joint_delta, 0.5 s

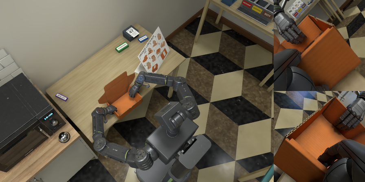R joints 54 40 -63 77 90 -69 -60, 533 -174 823, -1 -9 -100, 7 99 -9, 28, tips 13 20 104, 18 59 105, 3 63 105, -10 66 102, -23 60 92. L joints 62 26 -80 60 117 -58 -81, 549 58 802, 0 -16 -99, 9 98 -16, 5, tips 13 -32 103, 17 -49 104, 3 -49 104, -11 -49 102, -23 -53 91. Torso joints 720. Base. Camera -106 399 2437, 36 -33 -87, -70 -71 -2

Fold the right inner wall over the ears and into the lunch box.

R488502514483527502457479t501511498i500490498m500494499r500498500l500496500 L490492502479506499489496t501485495i500505499m500503499r500501500l500500500 T499 B500500500
